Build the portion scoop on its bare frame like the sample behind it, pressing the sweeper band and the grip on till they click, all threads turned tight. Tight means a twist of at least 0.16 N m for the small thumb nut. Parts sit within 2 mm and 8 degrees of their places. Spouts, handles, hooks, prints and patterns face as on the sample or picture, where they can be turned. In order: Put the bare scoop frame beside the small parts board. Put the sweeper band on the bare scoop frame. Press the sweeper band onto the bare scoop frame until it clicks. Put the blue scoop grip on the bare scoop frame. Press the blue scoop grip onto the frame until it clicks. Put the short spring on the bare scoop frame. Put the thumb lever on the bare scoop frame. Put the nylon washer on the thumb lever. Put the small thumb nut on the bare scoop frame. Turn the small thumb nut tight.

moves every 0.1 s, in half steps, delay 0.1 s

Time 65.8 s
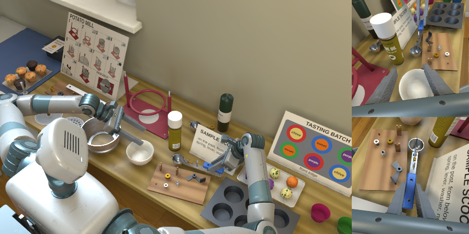C546 R540810475452585520540500592024e568773379 L466792501576564494492500400067e330756507

hold
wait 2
R498500498
R498504498
R498508498
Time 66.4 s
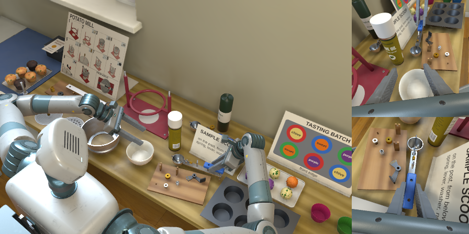C546 R540811476452586521540500592024e568774379 L466792501576564494492500400067e330756507

R500510498
R500512498
R500516498
R498520496
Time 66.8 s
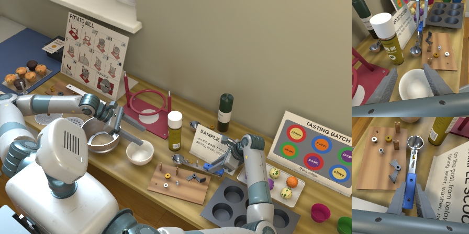C546 R540813476452585521540500592024e567775379 L466792501576564494492500400067e330756507

R498516496
R498512498
R500506498
hold
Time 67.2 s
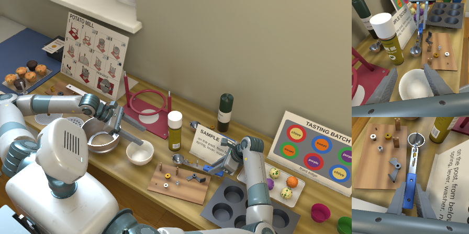C546 R540816476452585521540500592024e567776378 L466792501576564494492500400067e330756507

hold
R500500498498498500510
R500500498498498500509
hold
